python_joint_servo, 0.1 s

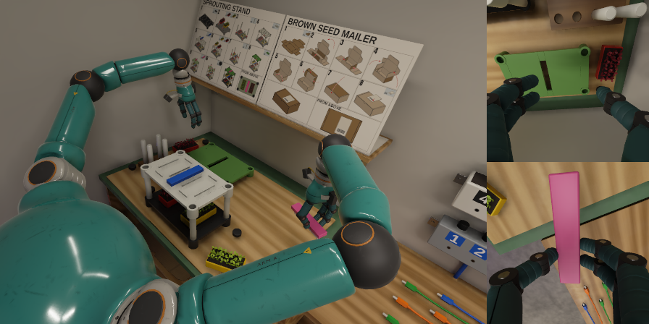R joints 146 72 -109 90 118 -86 61, 544 -240 194, -1 0 -100, 94 -33 0, 23, tips 0 -20 145, 12 21 146, -12 21 147. L joints 142 79 -102 71 111 -90 -80, 607 377 239, 15 -2 -99, 15 99 0, 70, tips 0 44 145, 12 -43 146, -12 -43 146. Torso joints 373. Base. Camera -30 -462 768, 63 54 -57, 69 -72 8
right.servo_j([2.551, 1.256, -1.896, 1.575, 2.067, -1.504, 1.066])
right.gripper.move(0.023)
right.move_thumb(0.000, -0.020, 0.145)
right.move_index(0.012, 0.021, 0.146)
right.move_middle(-0.012, 0.021, 0.147)
left.servo_j([2.470, 1.382, -1.788, 1.233, 1.939, -1.569, -1.396])
left.gripper.move(0.070)
left.move_thumb(0.000, 0.044, 0.145)
left.move_index(0.012, -0.043, 0.146)
left.move_middle(-0.012, -0.043, 0.146)
torso.move(0.373)
base.move(0.000, 0.000, 0.000)

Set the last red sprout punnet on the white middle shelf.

right.gripper.move(0.009)
right.move_thumb(0.000, -0.006, 0.140)
right.move_index(0.012, 0.009, 0.142)
right.move_middle(-0.012, 0.009, 0.143)
left.servo_j([2.367, 1.413, -1.778, 1.196, 1.916, -1.456, -1.474])
